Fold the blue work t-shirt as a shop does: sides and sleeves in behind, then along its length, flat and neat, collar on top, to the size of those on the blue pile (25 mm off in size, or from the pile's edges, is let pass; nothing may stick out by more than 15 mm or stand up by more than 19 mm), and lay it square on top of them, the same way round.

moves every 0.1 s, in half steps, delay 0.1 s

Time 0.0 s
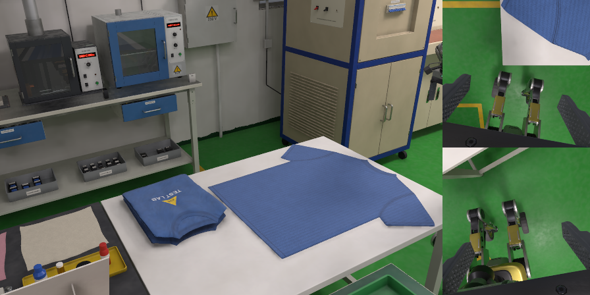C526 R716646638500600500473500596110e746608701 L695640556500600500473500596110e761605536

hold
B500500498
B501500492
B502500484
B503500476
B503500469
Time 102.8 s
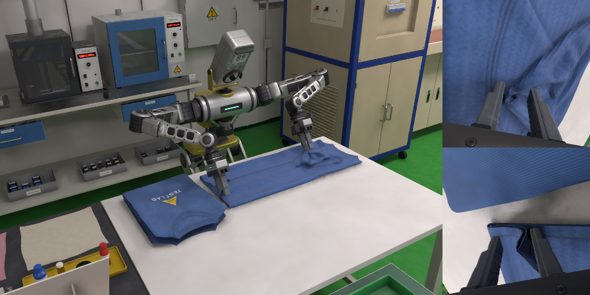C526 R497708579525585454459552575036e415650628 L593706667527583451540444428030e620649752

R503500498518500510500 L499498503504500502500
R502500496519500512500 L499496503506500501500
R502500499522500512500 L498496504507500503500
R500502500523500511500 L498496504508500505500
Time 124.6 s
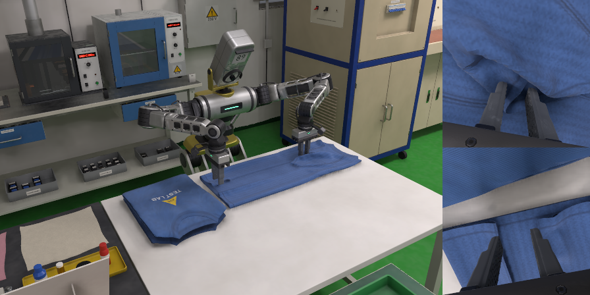C526 R490701594500600500452500587036e425644625 L586710662500600501414500449022e618647726

L500500500500500500497
hold
L500500500500500500497
hold
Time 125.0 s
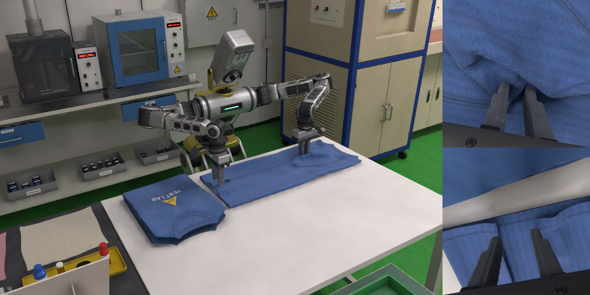C526 R490701594500600500452500587036e425644625 L586710662500600501414500449016e618647726

L500500500500500500497
hold
L500500500500500500497
hold
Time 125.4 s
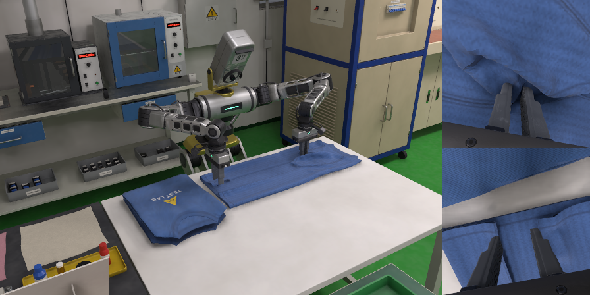C526 R491701594500600500452500587036e425644625 L586710662500600501414500449010e618647726

L500500500500500500497
hold
L500500500500500500497
hold
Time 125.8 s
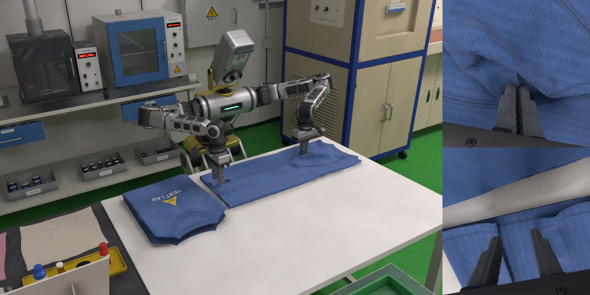C526 R491701594500600500452500587036e425644625 L586710662500600501414500449002e618647726

hold
hold
hold
L500500500500500500507
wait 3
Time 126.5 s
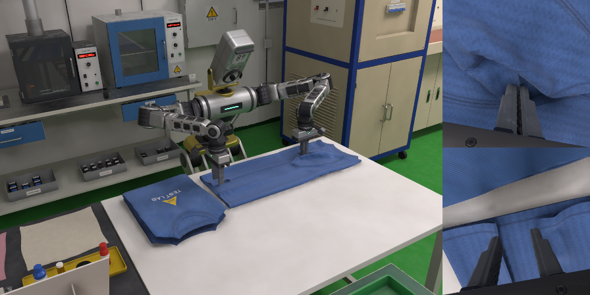C526 R491701594500600500452500587036e425644625 L586710662500600501414500449003e618647726

hold
L500494504
L501488506
L502486511
L501486513
L502490515
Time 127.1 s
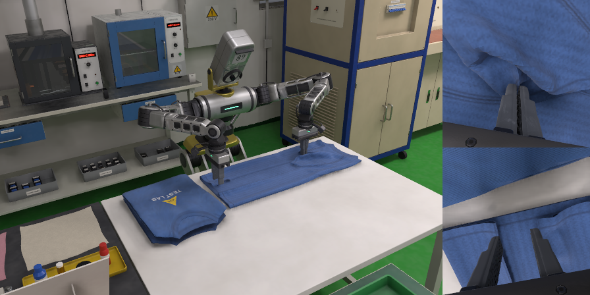C526 R490701594500600500452500587036e425644625 L586708663500600500414500449003e618646727

L503494517
L503498520
L502498522
L503500524
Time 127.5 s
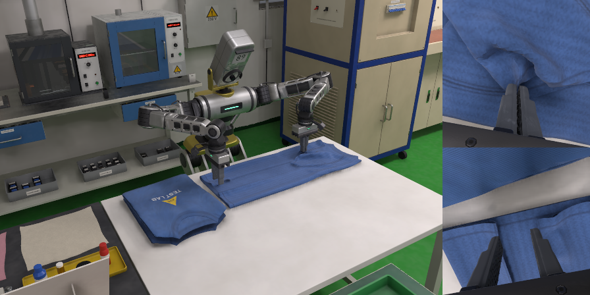C526 R491701594500600500452500587036e425644625 L587707667500600500414500449003e619646731

L503500524
L502500522
L503500520
L503500517
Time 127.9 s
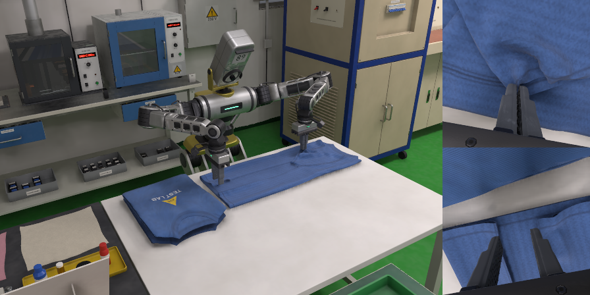C526 R491701594500600500452500587036e425644625 L587707672500600500414500449003e620647736

L502500515
L502500511
hold
hold
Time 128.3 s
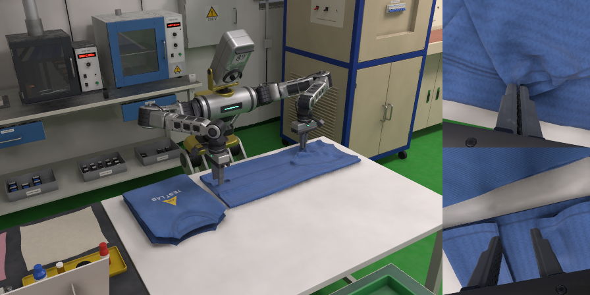C526 R490701594500600500452500587036e425644625 L587707675500600500414500449003e620648739

hold
L502506499
L503510501500498500500
L506514501
L503512501498500501500
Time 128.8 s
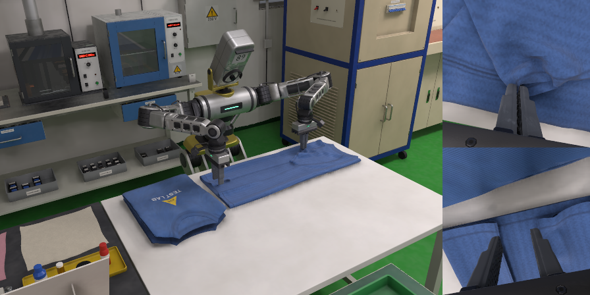C526 R490701594500600500452500587036e425644625 L588708675500600501414500449003e620649739

L502508499
hold
hold
hold
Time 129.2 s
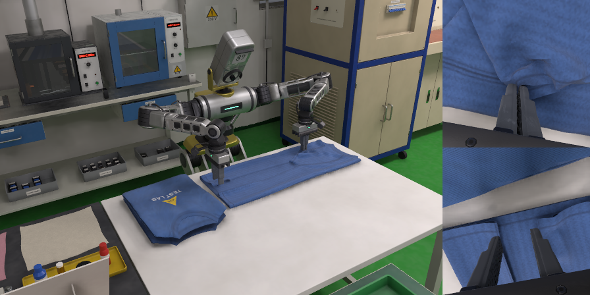C526 R490701594500600500452500587036e425644625 L588710675500600500414500449003e621650739

hold
hold
L501500502500500500538
hold
L500500500
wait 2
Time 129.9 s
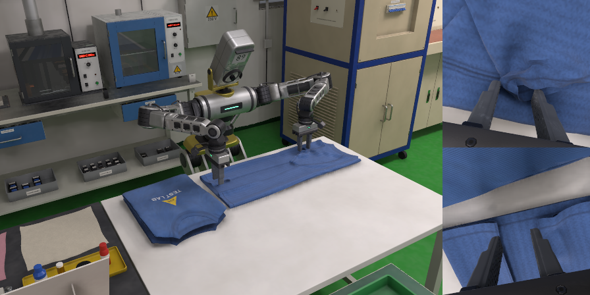C526 R490701594500600500452500587036e425644625 L588710675500600500414500449041e621650740

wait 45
L500498500
L502490503
L504482507
L504476510
L502472511502500499500e497486511
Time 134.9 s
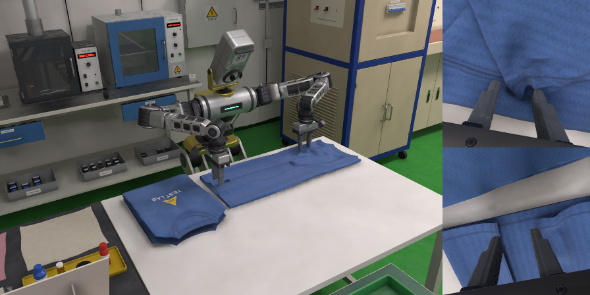C526 R491701594500600500452500587036e425644625 L589707676500600500414499449041e621649741

L498468513e497486511
L498464515e498486515
L499464517
L496464517
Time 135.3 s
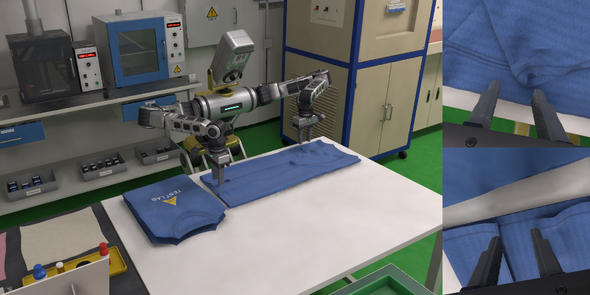C526 R490701594500600500452500587036e425644625 L589701678500600500414500449041e620647743

L495466515
L495470515
L494476513
L496480512
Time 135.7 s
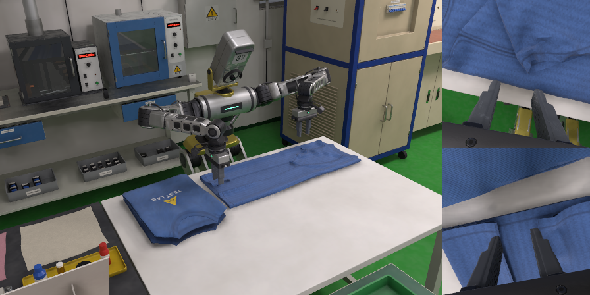C526 R490701594500600500452500587036e425644625 L588694682500600500414500449041e620645746

L497488507
hold
hold
hold
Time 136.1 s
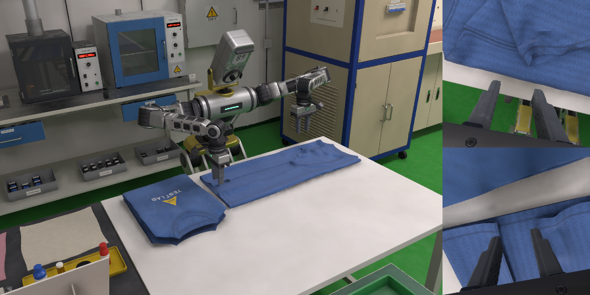C526 R491701594500600500452500587036e425644625 L587691683500600500414500449041e619645747

Le502510496
Le507524493
Le508530490
Le508532490
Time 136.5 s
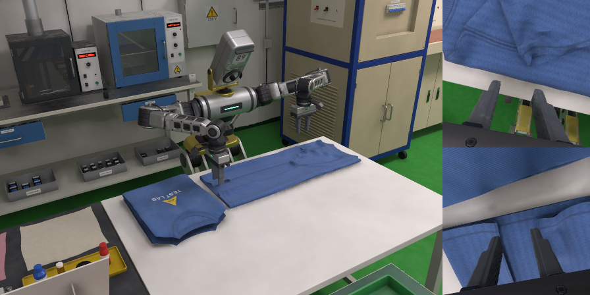C526 R491701594500600500452500587036e425644625 L587691683500600500414500449041e620647746

Le506528491
R500500500500500500512 L500500500500500500508e505528490
R503496501500504500500 L491498496500492500500e503520482
R508492497500510500500 L477498489500478500500
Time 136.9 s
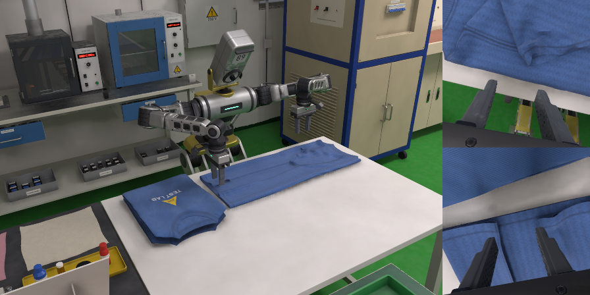C526 R491701594500600500452500588048e425644625 L587691683500600500415500447049e622654743

R512490497500514500500 L468496482500468500500
R512490497500514500500 L465496482500464500500
R511488498500512500500 L466496483500464500500
R511488498500512500500e513484502 L464496484500466500500
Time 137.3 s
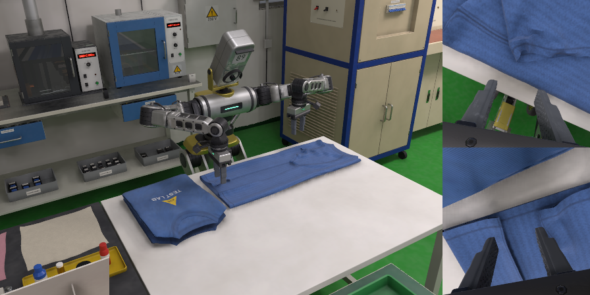C526 R493699594500600500460500592048e427643624 L580690680500600500429500430049e621652738

R512490500500514500500e514486500 L464498484500466500500
R513490499500514500500 L466498483500466500500
R513492499500514500500 L466496483498466501500
R513492499500514500500 L466496483498466501500
